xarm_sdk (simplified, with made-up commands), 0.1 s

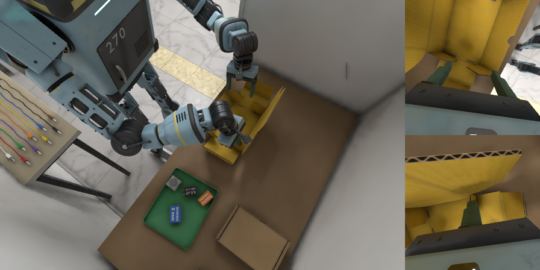R 571 -90 86, 36 7 -93, -7 -99 -11, 0. L 483 118 110, 14 -22 -97, -99 -1 -14, 90. Base. Camera 608 -405 876, -21 33 -92, 89 46 -4
right.set_servo_cartesian([570.6, -90.0, 86.1, -173.4, -20.8, -6.4])
right.set_gripper_position(0)
left.set_servo_cartesian([483.2, 118.5, 110.3, -171.5, -12.5, -91.1])
left.set_gripper_position(698)
base.move(0.0, 0.0, 0.0)

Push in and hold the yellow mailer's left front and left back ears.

right.set_servo_cartesian([568.9, -90.5, 79.9, -173.8, -20.2, -6.3])
right.set_gripper_position(2)
left.set_servo_cartesian([472.8, 127.0, 96.8, -171.0, -12.0, -95.5])
base.move(-0.1, 0.0, 0.0)
